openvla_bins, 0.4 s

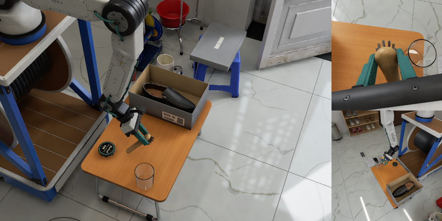R -80 113 1631, 57 70 44, -12 60 -79, 36. Camera 1749, 1 -65 -76

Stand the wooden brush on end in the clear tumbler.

130 128 105 125 158 125 1
